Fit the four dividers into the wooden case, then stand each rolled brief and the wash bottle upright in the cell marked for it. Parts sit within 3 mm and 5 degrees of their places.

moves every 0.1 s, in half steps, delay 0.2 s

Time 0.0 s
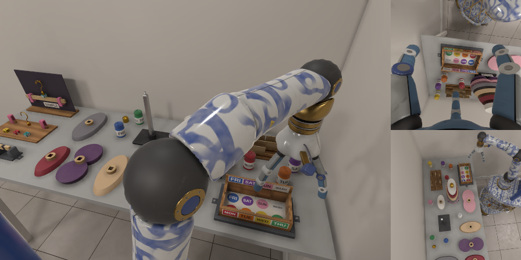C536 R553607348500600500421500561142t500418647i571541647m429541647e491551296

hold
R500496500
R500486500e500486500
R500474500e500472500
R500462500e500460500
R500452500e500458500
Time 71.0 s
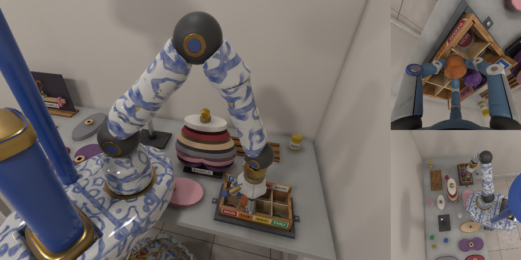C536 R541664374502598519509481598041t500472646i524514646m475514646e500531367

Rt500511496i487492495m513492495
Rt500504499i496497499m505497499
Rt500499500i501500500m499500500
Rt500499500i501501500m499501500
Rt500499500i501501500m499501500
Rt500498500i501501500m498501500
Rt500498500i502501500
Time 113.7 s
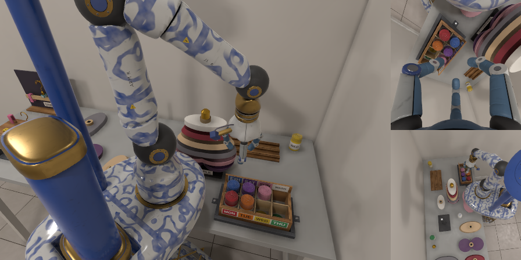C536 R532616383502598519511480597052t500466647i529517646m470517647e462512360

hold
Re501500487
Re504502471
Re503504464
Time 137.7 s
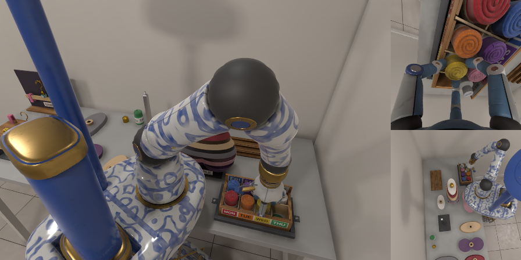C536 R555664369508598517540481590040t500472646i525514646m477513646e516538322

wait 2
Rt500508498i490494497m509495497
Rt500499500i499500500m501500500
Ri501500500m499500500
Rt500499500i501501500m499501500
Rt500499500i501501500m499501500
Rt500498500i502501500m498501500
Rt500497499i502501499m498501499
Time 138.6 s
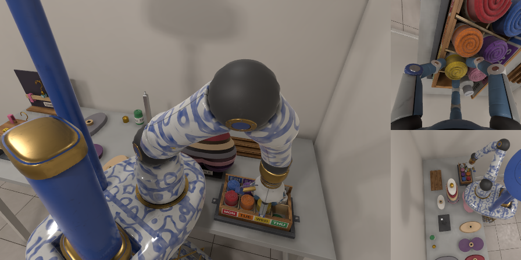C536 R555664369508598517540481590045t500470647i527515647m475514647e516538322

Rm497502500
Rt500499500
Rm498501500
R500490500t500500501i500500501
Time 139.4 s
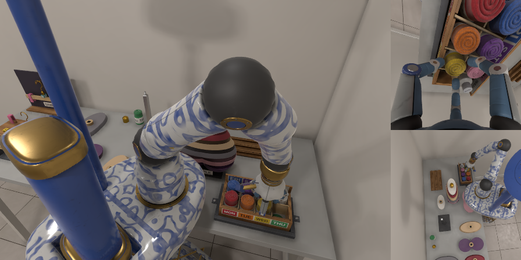C536 R555660369508598517540481590051t500466647i529517647m471517646e514537321

R499390503
R496386506
R494386507500500500500
R492388512
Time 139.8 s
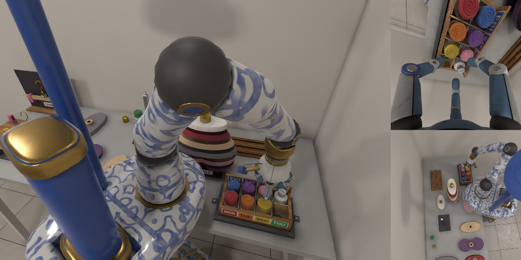C536 R555639369508598517540481590052t500466646i529517647m471517646e499530320

R487388516
R481392522
R473396530
R462408545e461498498
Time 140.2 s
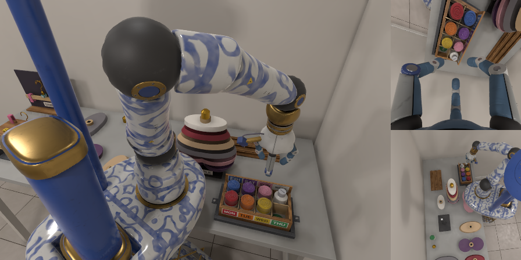C536 R552616372509598517540481590052t500466646i529517647m471517646e484525321

R448426559e470500499
R437450569e475498503
R428476579e484494508
R424494585e492492512
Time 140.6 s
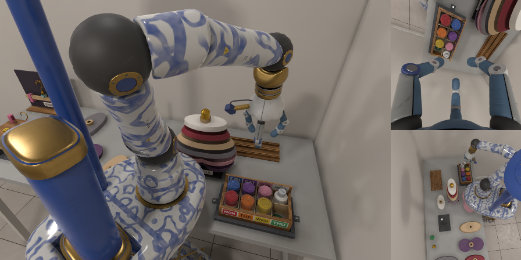C536 R543598382509598517540481590052t500466646i529517647m471517646e475523322

R424500585
R421500584
R421500584
R422500586
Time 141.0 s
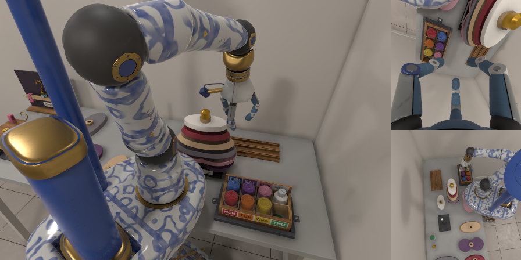C536 R527596399509598516540481590052t500466646i529517647m471517646e472522325

R424500585
R424498585
R424498585e514482546
R422500586e514482553
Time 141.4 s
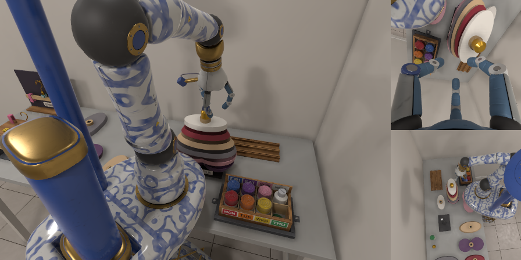C536 R511596417509598516540482590052t500466646i529517647m471517646e472518332

R422500586e508482559
R422498586e502482566
R422498586e500484571
R422498586
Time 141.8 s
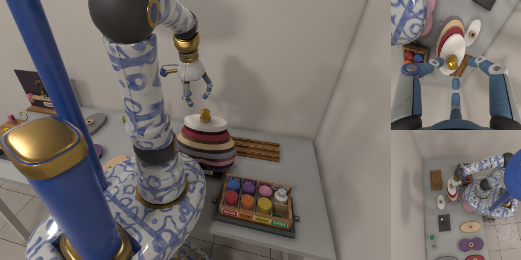C536 R494596434509598516540481590052t500466646i529517647m471517646e474514344

R422500588
R422500588
R420498587504498500500
R420498587
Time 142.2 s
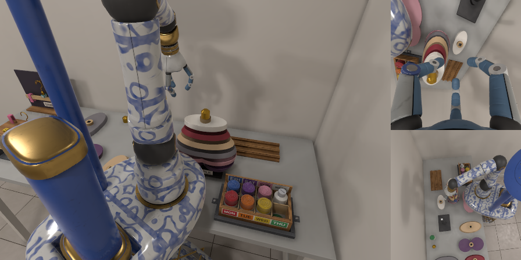C536 R478596452509598516540482590052t500466646i529517647m471517646e473511361

R422498586
R422500588
R422498588
R420498587
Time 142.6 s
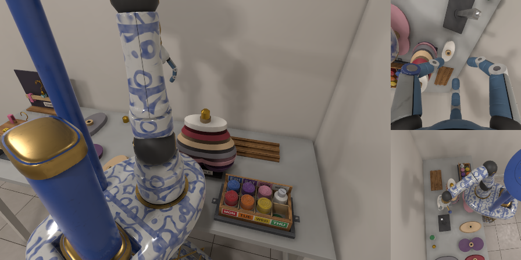C536 R461596469509598517539481590052t500466646i529517647m471517646e470512379

R420498587
R422500588
R422500588
R422500588
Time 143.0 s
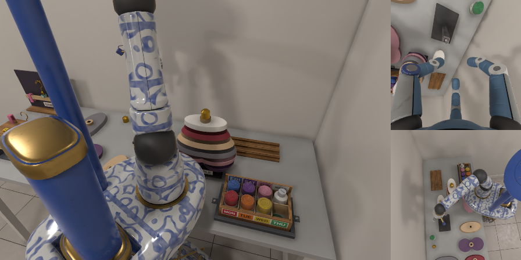C536 R445596486509598517539481590052t500466646i529517647m471517646e465517397

R420502587
R425518583
R433546575505500502500
R445572562
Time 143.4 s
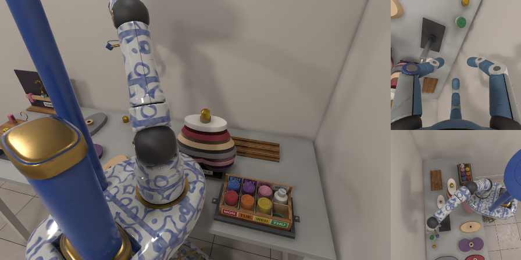C536 R429597504509598517539481590052t500466646i529517647m471517646e456529416

R458590546
R468602534
R478610526
R484612519
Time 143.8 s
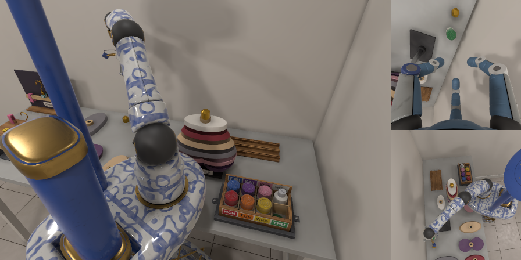C536 R418613515508598518539480590052t500466646i529517647m471517646e448545429

R488612513
R492612507
R495610504
R499592503
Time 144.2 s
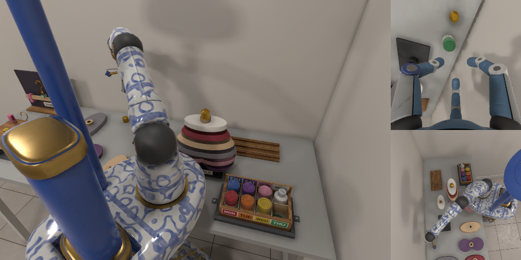C536 R415636519508598518539480590052t500466646i529517647m471517646e444555435

R500566500
R500538500
hold
R500502500
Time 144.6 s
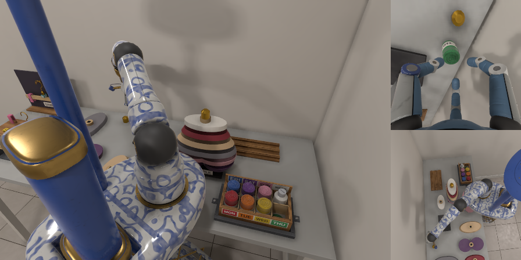C536 R414654519508598519539479590052t500466646i529517647m471517646e443563438

hold
hold
R499510498t500498500i502502500m498502500
R500522496
R500538496
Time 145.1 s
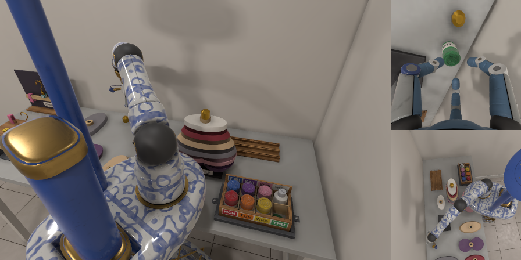C536 R414655519508598519539479590052t500466646i529517647m471517646e442564439

R501544497
R501540497
R501528497
R500512500
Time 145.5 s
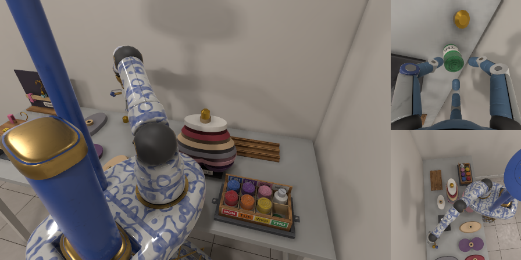C536 R414662519508598519539479590056t500464646i531518647m469518646e442567439

hold
hold
hold
Rt500505500i495497500m504497500
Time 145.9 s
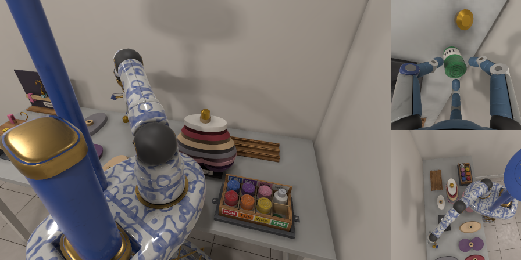C536 R414665519508598519539479590057t500464646i531518647m469519646e441569440

hold
Ri495497500
Rt500504500i495497500m504498500
Rt500504500i495497500m504498500
Rt500504500i495497500m504498500
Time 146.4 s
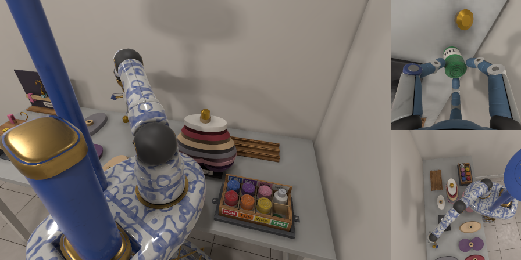C536 R414665519508598519539479590047t500469646i526516647m472516646e441569440

Rt500503499i495497498m505497498
Rt500509497i488493494m512493495
Rt500514494i481489490m519489491
Rt500515494i481489490
R500490500i482490491
R500474500m519490492
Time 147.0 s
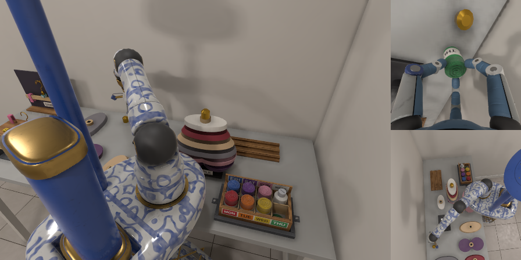C536 R414665519508598519539479590041t500471646i524514646m474514646e441569440

R502448499
R506416500
R514396497
R521390494
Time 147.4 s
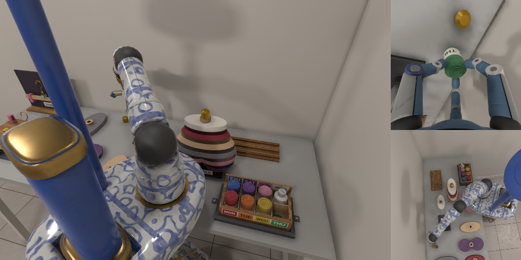C536 R414660519508598519539479590040t500472646i523514646m475514646e442566439

R538396492
R556404489
R577424483
R595450478
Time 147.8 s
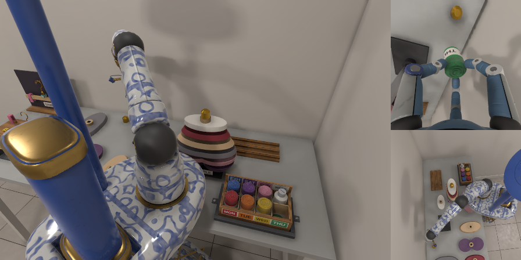C536 R419638518508598520539479589040t500472646i523514646m475514646e446553434

R607474476
R612490474
R612498474
R612500474
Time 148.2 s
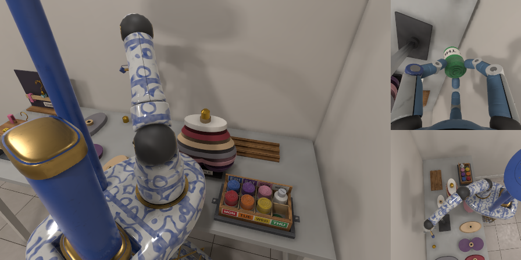C536 R438627514508598520539479590040t500472646i523514646m475514646e457540428

R612500474
R612500474
R610500475
R610500475
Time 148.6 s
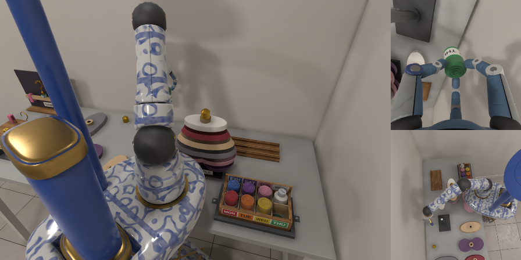C536 R461627509508598520539479590040t500472646i523514646m475514646e468533422

R613498476
R612500474
R612500474
R612498474499500498500
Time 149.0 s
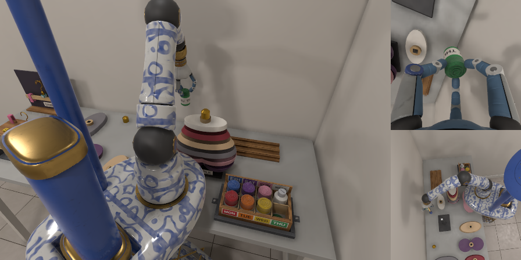C536 R485627504508598519539479590040t500472646i523514646m475514646e478529418

R610500468
R605500462
R601500450
R597498441
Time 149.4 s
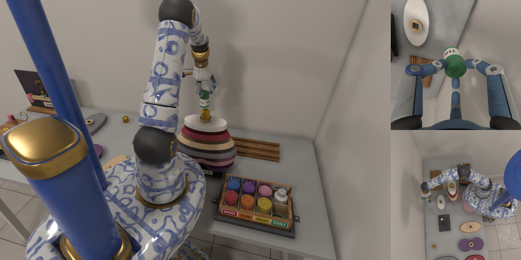C536 R506627499508598519539479590040t500472646i523514646m475514646e488529415

R591498431
R583498421
R571500411
R561500403
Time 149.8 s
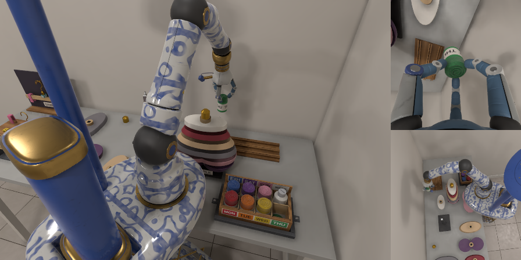C536 R529627487508598519539479590040t500472646i523514646m475514646e496526408

R551500399
R541498394
R533498391i482491492
R528500389497500499500
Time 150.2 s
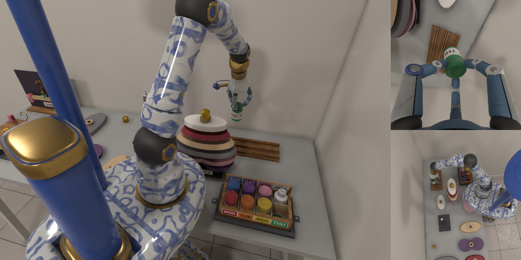C536 R543627467508598520539479590040t500472646i523514646m475514646e499522397

R526500389
R526500389
R525498387
R525500387498502501500
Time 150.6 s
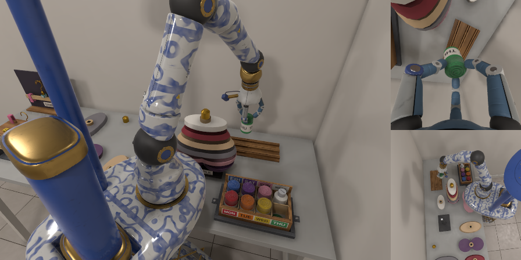C536 R549627444509598520539479590040t500472646i523514646m475514646e497517385

R523500388
R525500387
R526498389
R526500389
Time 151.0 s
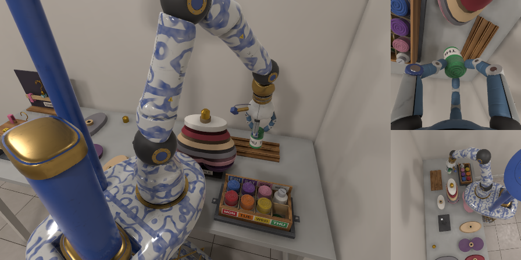C536 R555627420509598520540479589040t500472646i523514646m475514646e494515376

R524500390
R525500387
R525504387
R526510389
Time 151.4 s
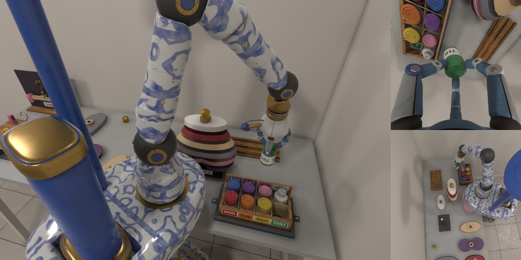C536 R561627397508598520539479589040t500472646i523514646m475514646e494514370

R523526399
R520548413498500501500
R514558437
R506552466
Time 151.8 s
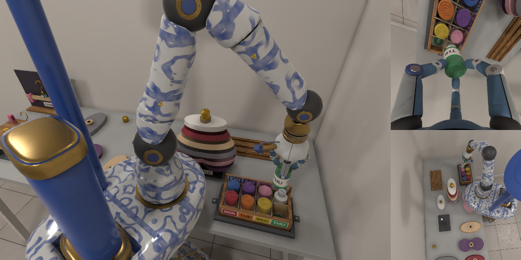C536 R566629374508598520539478589040t500472646i523514646m475514646e499515365

R502534489
hold
hold
R498500501
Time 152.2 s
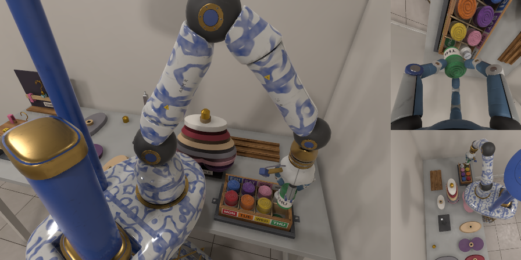C536 R568639365508598519539479590040t500472646i523514646m475514646e508519362

hold
R499506503
R497516508499500498500
R497536508
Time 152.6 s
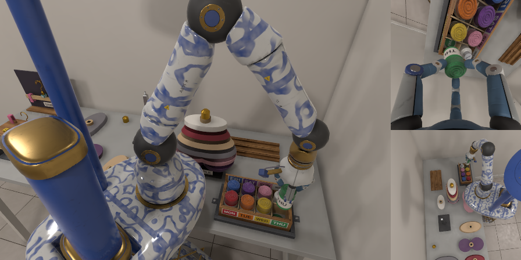C536 R568640365508598519539479590040t500472646i523514646m475514646e508519362

R498560505
R500576500
R499582498
R500568500
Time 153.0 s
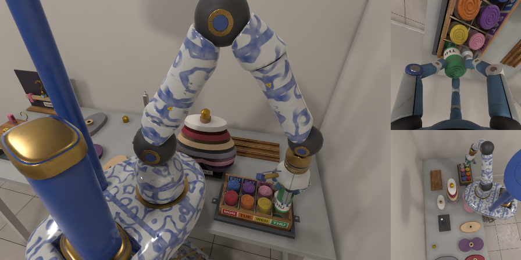C536 R568648367509598519539479590040t500472646i523514646m475514646e513522362

R500544500
R500522500
hold
R500502500
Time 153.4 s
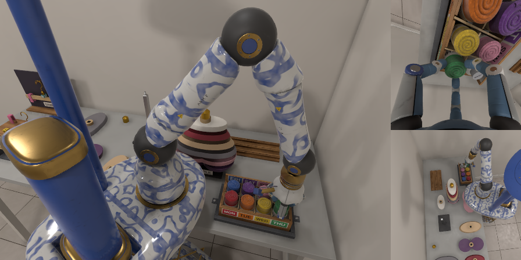C536 R568662366509598519539479590040t500472646i523514646m475514646e523529358

hold
hold
Rt500507497i491495497m510494496
Rt500501500i499500500m501500500
Rt500499500i501500500m499500500
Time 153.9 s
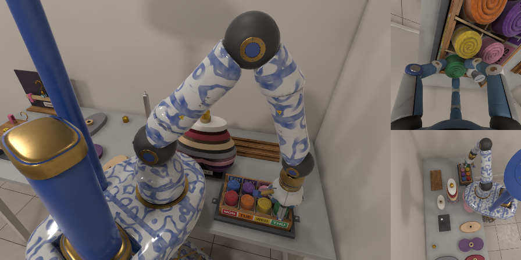C536 R568663366509598519539479590040t500472646i523514646m475514646e524529357

Rt500499500i501501500m499501500
Rt500498500i501501500m499501500
Rt500497500i502501500m498501500
hold
Rt500499500
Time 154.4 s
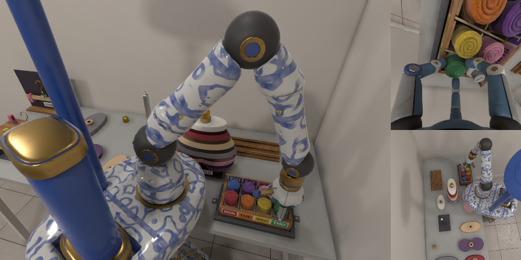C536 R568663366509598519539479590045t500469646i526515647m472516646e524529357

Ri502501500
Rt500499500i502501500
R500492500i502501500
R500478500
R498456501
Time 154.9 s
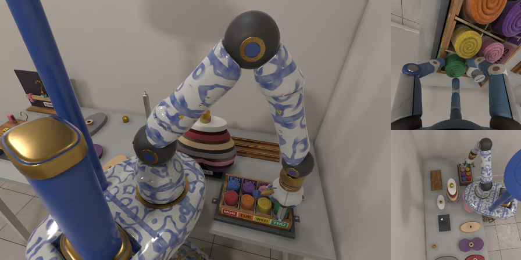C536 R568663366509598519539479590050t500467646i528517647m471516647e524529357

R498430501
R494410500
R487402499
R471404498
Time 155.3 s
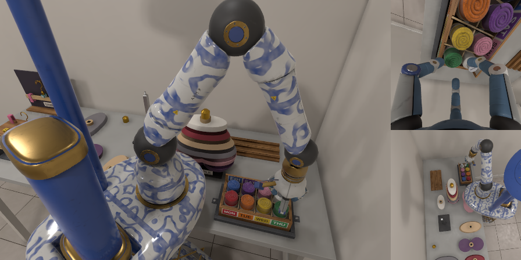C536 R567652367509598519539479590051t500466646i529517647m471516647e517524360

R454412496
R436428495
R422448493
R427468494
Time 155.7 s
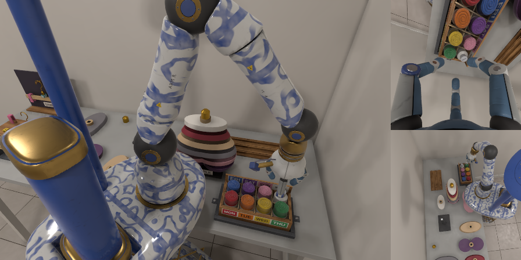C536 R560632366510598519539479590051t500466646i529517647m471516647e498515363

R445486496
R469498497
R487500499
hold
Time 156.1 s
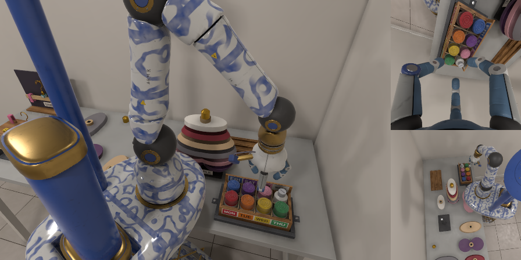C536 R547626365510598519539479590051t500466646i529517647m471516647e481512364

hold
hold
hold
hold
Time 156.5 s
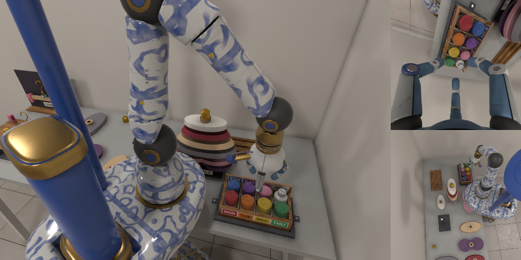C536 R546626364509598519539479590051t500466646i529517647m471516647e480511364

hold
hold
hold
hold
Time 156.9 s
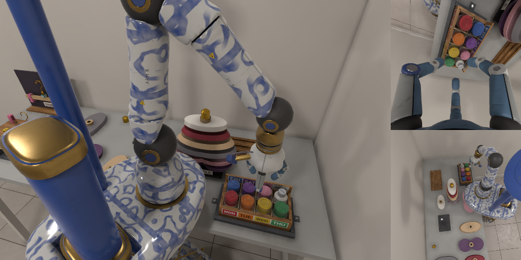C536 R546626364509598519539479590051t500466646i529517647m471516647e480511364

hold
hold
hold
hold
